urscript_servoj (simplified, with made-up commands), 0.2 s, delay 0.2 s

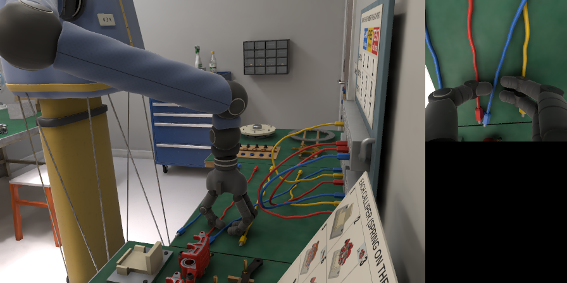R joints 72 46 -100 96 -70 -16 139, 708 -313 2, 0 -3 -100, 100 -1 0, 13, tips 0 -19 158, 15 17 159, -15 17 160. Torso joints 851. Base. Camera 1048 -1067 499, -42 86 -29, 90 43 -5
servoj([1.2588, 0.8037, -1.7450, 1.6816, -1.2181, -0.2861, 2.4329])
rq_move(233)
set_thumb([0.000, -0.019, 0.158])
set_index([0.015, 0.017, 0.159])
set_middle([-0.015, 0.017, 0.160])
set_torso([0.851])
set_base([0.000, 0.000, 0.0000])

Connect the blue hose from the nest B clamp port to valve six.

servoj([1.2507, 0.8106, -1.7249, 1.6587, -1.2430, -0.2422, 2.5105])
rq_move(231)
set_index([0.015, 0.018, 0.162])
set_middle([-0.015, 0.018, 0.160])
set_base([0.000, 0.000, 0.0002])
